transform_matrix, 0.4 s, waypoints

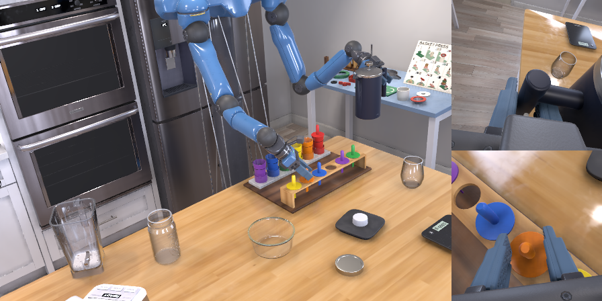R 718 -108 105, 36 56 -74, 85 -53 0, 40. L 598 410 320, 88 4 -47, 7 -100 5, 24. Base. Camera 2049 -1092 1049, -81 39 -44, 48 87 -11
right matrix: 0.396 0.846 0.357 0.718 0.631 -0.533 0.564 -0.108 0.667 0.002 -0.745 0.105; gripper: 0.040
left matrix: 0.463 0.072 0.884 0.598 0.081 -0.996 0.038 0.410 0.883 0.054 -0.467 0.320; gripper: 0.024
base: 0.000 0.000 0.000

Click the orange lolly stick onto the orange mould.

right matrix: 0.395 0.846 0.359 0.717 0.630 -0.533 0.564 -0.109 0.669 0.003 -0.744 0.106; gripper: 0.007
left matrix: 0.459 0.072 0.886 0.597 0.104 -0.994 0.027 0.409 0.882 0.080 -0.464 0.322; gripper: 0.000
